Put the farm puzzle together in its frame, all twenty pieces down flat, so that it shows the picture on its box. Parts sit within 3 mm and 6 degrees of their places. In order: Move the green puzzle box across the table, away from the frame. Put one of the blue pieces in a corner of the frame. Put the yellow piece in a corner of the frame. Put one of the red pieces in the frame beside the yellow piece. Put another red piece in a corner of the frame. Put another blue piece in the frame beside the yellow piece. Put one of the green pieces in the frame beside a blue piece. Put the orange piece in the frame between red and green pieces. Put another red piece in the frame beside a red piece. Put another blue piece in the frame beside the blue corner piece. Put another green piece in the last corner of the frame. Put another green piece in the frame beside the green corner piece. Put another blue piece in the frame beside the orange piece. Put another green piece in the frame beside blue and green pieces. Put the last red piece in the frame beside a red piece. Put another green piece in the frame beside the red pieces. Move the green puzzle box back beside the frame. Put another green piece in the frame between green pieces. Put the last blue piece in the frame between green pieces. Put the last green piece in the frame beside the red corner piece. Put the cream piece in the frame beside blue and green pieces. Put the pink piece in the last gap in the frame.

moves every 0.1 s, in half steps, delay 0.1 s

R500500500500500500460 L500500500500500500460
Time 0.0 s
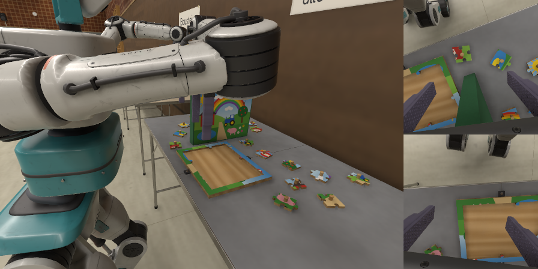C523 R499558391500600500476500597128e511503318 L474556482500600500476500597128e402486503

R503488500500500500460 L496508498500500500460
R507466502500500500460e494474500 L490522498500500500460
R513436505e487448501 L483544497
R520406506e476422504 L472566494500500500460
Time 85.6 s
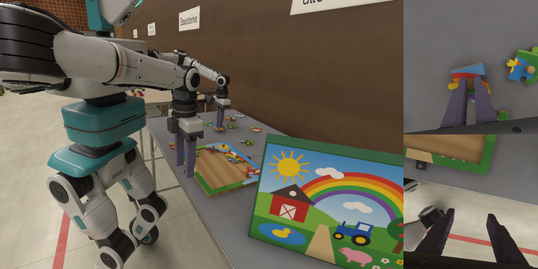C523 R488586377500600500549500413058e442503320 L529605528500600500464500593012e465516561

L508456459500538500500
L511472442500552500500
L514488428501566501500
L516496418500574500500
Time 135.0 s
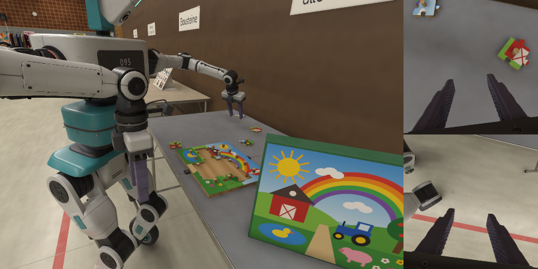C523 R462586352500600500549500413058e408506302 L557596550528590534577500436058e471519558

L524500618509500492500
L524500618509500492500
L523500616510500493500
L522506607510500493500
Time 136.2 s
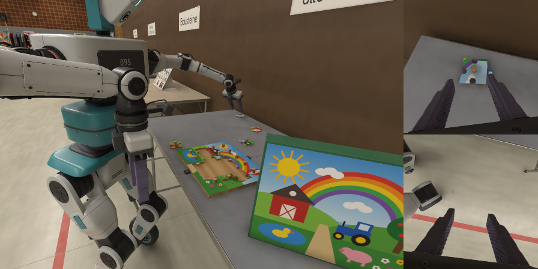C523 R462586352500600500549500413058e408506302 L566601598537582544576500435058e471521558

hold
L518512513500500500467
L535522528
L538530531
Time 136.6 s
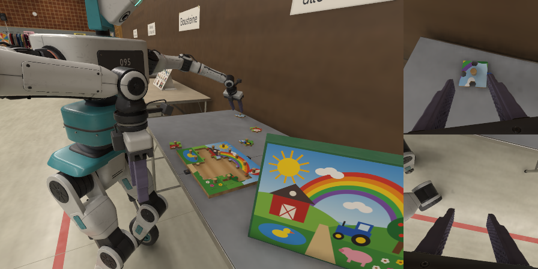C523 R462586352500600500549500413058e408506302 L570604601537582544576500435058e476524555

L532530528
L521526519
L511520509
L504514504
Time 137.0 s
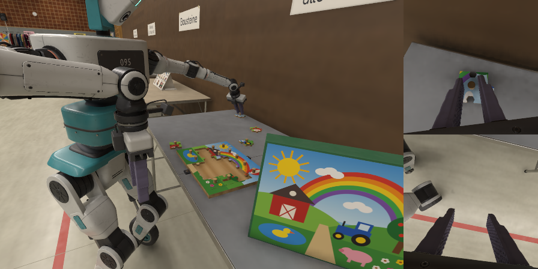C523 R462586352500600500549500413058e408506302 L575609605536582544576501435025e484531548

L503508500
L500504500
L500502500
hold
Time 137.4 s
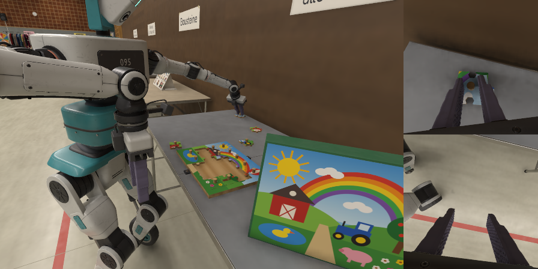C523 R462586352500600500549500413058e408506302 L575611605537582544576501435025e485531548

L501500499500500500475
hold
L500500500
hold
hold
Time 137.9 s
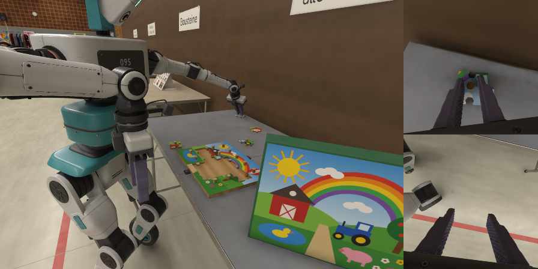C523 R462586352500600500549500413058e408506302 L575611605537582544576501435013e485531548

hold
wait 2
L500480500
L499460499
L497444486499504499500
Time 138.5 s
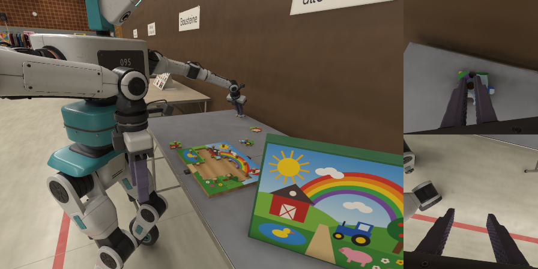C523 R462586352500600500549500413058e408506302 L575608605537582544576501435012e483529549

L498440466499510499500
L494454442500518500500
L490476418500524500500
L490490397499530501500
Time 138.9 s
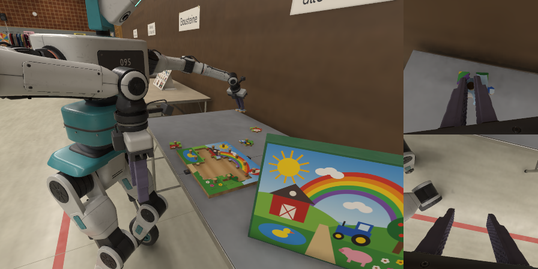C523 R462586352500600500549500413058e408506302 L574597595542581540569500428012e473521557

L487498382499534501500
L484502377499534501500
L483502375499536501500
L483502372499536501500
